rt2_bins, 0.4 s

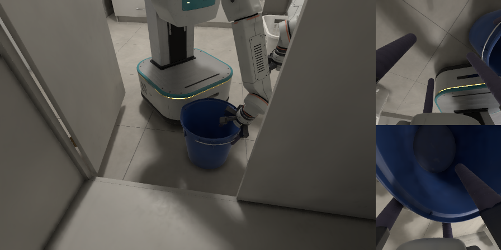R 535 -120 214, -36 0 -93, -84 -43 32, 93. L 513 134 345, 0 0 -100, 0 -100 0, 116. Camera 927 -647 862, -58 42 -69, 59 81 0

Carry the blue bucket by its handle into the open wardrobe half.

0 125 125 166 128 128 128 51 127 128 129 128 128 128 0
